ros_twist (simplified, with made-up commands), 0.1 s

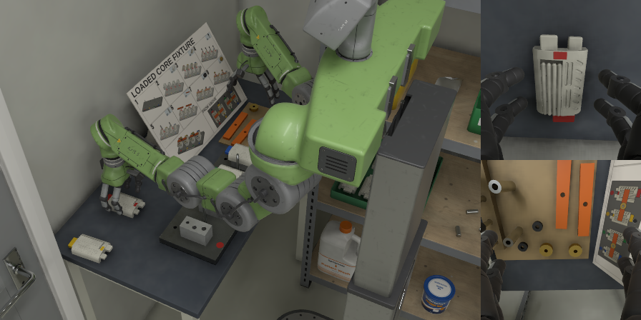R 452 -411 141, 0 0 -100, 100 1 0, 126, tips 18 -74 147, 18 74 147, -18 74 146, -18 -74 147. L 630 64 33, 0 0 -100, -4 100 0, 77, tips 18 47 147, 18 -47 147, -18 -47 147, -18 47 147. Base. Camera -235 961 1355, 34 -63 -70, -89 -46 -2

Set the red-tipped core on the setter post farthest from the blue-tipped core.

right_twist: {linear: {x: 0.000, y: 0.000, z: 0.000}, angular: {x: 0.00, y: 0.00, z: 0.00}}
right_gripper: {position: 0.126}
right_thumb: {thumb_x: 0.000, thumb_y: 0.000, thumb_z: 0.000}
right_index: {index_x: 0.000, index_y: 0.000, index_z: 0.000}
right_middle: {middle_x: 0.000, middle_y: 0.000, middle_z: 0.000}
right_ring: {ring_x: 0.000, ring_y: 0.000, ring_z: 0.000}
left_twist: {linear: {x: 0.003, y: -0.004, z: -0.064}, angular: {x: -0.03, y: 0.00, z: 0.00}}
left_gripper: {position: 0.069}
left_thumb: {thumb_x: 0.000, thumb_y: 0.000, thumb_z: 0.000}
left_index: {index_x: 0.000, index_y: 0.011, index_z: 0.000}
left_middle: {middle_x: 0.000, middle_y: 0.000, middle_z: 0.000}
left_ring: {ring_x: 0.000, ring_y: 0.000, ring_z: 0.000}
cmd_vel: {linear: {x: 0.000, y: 0.000}, angular: {z: 0.00}}
